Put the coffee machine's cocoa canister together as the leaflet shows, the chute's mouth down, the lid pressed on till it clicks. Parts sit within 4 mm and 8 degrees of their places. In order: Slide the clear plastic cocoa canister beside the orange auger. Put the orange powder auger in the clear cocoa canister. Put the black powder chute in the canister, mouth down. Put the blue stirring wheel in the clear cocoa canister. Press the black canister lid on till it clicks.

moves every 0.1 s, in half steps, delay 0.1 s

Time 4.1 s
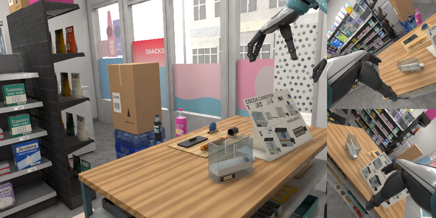C512 R665536507500600500417500555096t515488623i521606624m504606625e743522523 L582508450500600500584500445096t515512623i521394624m504394625e593492370

hold
B500501499
B501505497
B503511495
B504517492
B505522489
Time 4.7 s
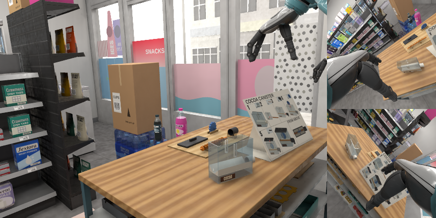C512 R664536505500600500417500556096t515488623i521606624m504606625e741522519 L580508449500600500583500444096t515512623i521394624m504394625e589492369

B506527486
B508531483
B509536481
B510541479
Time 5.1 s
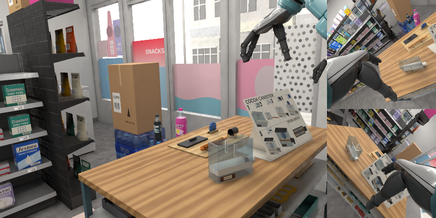C512 R660536498500600500420500560096t515488623i521606624m504606625e737522508 L573508445500600500580500440096t515512623i521394624m504394625e578492365

B511545476
B513548474
B514552472
B514556471
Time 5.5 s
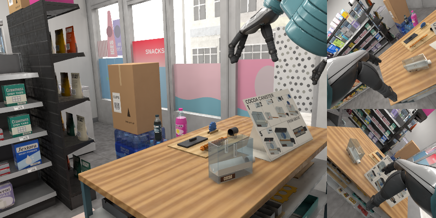C512 R652535486500600500425500566096t515488623i521606624m504606625e730522489 L562508441500600500575500434096t515512623i521394624m504394625e559492360

B515559469
B516561468
B517564466
B517566465
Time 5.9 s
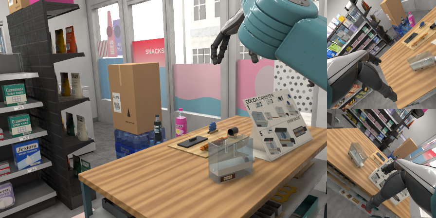C512 R642535474500600500431500572096t515488623i521606624m504606625e721522473 L548508436500600500570500428096t515512623i521394624m504394625e542492356

B518567464
B518568464
B518569464
B519570463
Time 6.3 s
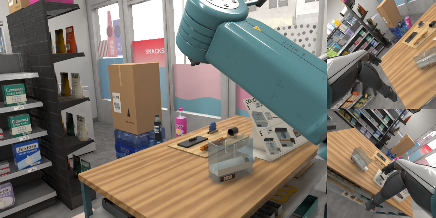C512 R627535460500600500439500579096t515488623i521606624m504606625e706522450 L530508432500600500561500421096t515512623i521394624m504394625e515492354

B519570463
B518569463
B518568464
B518567465
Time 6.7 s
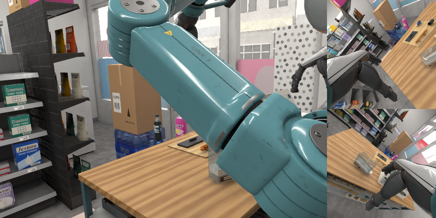C512 R610535446500600500449500586096t515488623i521606624m504606625e688522428 L511509431500600500552500414096t515512623i521394624m504394625e487492354

B517566466
B516564466
B516561467
B515558469
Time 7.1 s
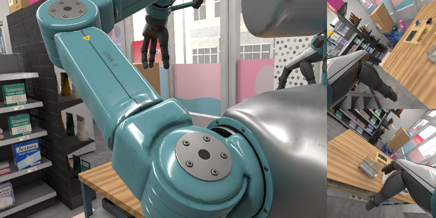C512 R593535436500600500458500591096t515488623i521606624m504606625e668522409 L492509431500600500542500409096t515512623i521394624m504394625e460492358

B514555471
B513551473
B513548475
B511544477
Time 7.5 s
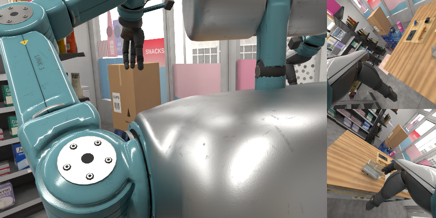C512 R577535428500600500468500595096t515488623i521606624m504606625e646522392 L476508433500600500533500405096t515512623i521394624m504394625e434492364

B510540479
B509535482
B507530484
B506526486
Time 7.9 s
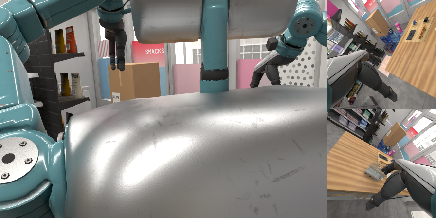C512 R567535424500600500473500596096t515488623i521606624m504606625e636522386 L466508435500600500527500404096t515512623i521394624m504394625e423492368

B505521489
B504515492
B502510495
hold
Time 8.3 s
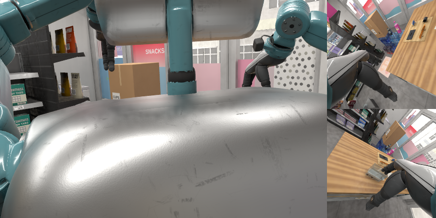C512 R560535422500600500477500597096t515488623i521606624m504606625e628522381 L460509437500600500524500403096t515512623i521394624m504394625e414492371

hold
hold
hold
hold
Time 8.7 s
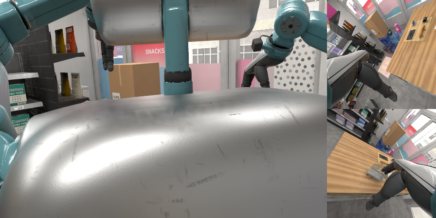C512 R560536422500600500477500597096t515488623i521606624m504606625e628522380 L461508436500600500523500403096t515512623i521394624m504394625e414492371

hold
hold
hold
B501501499
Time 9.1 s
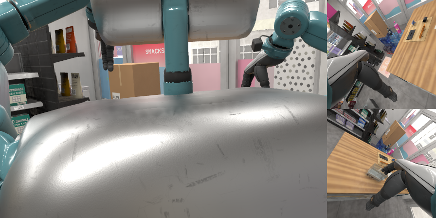C512 R560536422500600500477500597096t515488623i521606624m504606625e628522380 L460508437500600500523500403096t515512623i521394624m504394625e414492371

B502504498
B504508496
B507512493
B510515491
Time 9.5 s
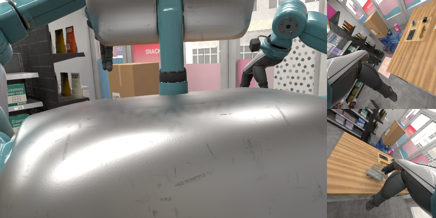C512 R559536422500600500478500597096t515488623i521606624m504606625e627522380 L459508438500600500523500403096t515512623i521394624m504394625e413492372

B512518489
B513522487
B515525485
B518529484
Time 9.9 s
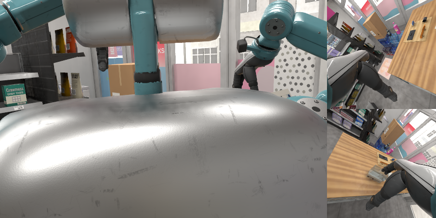C512 R553536423500600500481500598096t515488623i521606624m504606625e620522379 L454508443500600500519500402096t515512623i521394624m504394625e406492378

B520532482
B522535480
B524537478
B525540476
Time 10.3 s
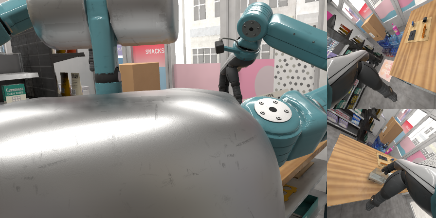C512 R543536426500600500487500599096t515488623i521606624m504606625e608522378 L445508451500600500513500401096t515512623i521394624m504394625e394492389

B527543474
B529546473
B531548472
B532550471
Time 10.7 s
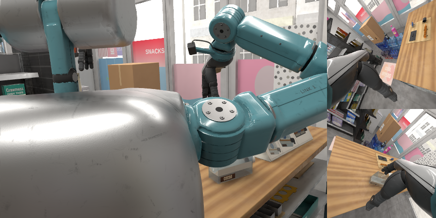C512 R528535432500600500496500600096t515488623i521606624m504606625e586522378 L432508466500600500504500400096t515512623i521394624m504394625e375492411

B533552469
B534553468
B535555467
B537557466
